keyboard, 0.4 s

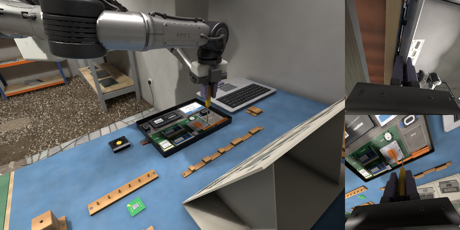R 98 267 534, 0 100 0, 96 0 29, 16. L 219 394 877, 55 0 -83, 0 -100 0, 5. Base. Camera 406, -4 54 84, 100 7 0

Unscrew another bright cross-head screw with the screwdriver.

R> d3 f1 s1 e51 x16 L> x5
